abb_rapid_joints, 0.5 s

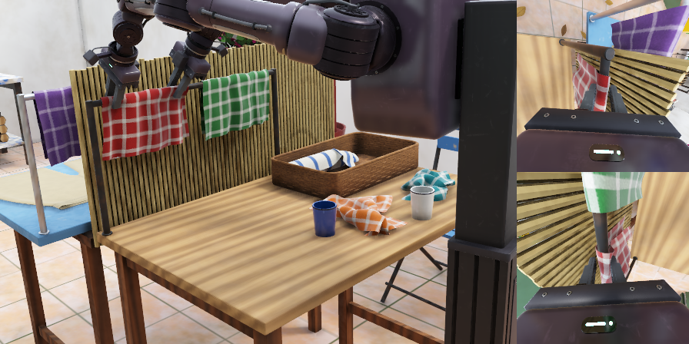R joints 104 4 -104 47 -58 3 51, 752 2 338, 54 18 -82, -84 11 -53, 25. L joints 107 20 -110 50 -59 8 27, 772 189 342, 53 -7 -84, 84 -11 54, 25. Torso joints 794. Camera -448 1068 583, 62 -72 -29, -77 -64 -5
T_ROB_R: MoveAbsJ [104.2,3.5,-103.9,47.0,-58.3,3.1,51.4], vmax, fine, tool0;
T_ROB_R: g_MoveTo 24.7;
T_ROB_L: MoveAbsJ [107.3,20.4,-109.9,50.0,-59.3,7.9,27.4], vmax, fine, tool0;
T_ROB_L: g_MoveTo 24.9;
Set_torso [794.2];

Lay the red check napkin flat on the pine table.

T_ROB_R: MoveAbsJ [104.1,3.5,-103.9,46.8,-58.1,3.1,51.2], vmax, fine, tool0;
T_ROB_R: g_MoveTo 17.5;
T_ROB_L: MoveAbsJ [107.3,19.9,-110.1,49.3,-59.6,8.3,27.0], vmax, fine, tool0;
T_ROB_L: g_MoveTo 13.9;
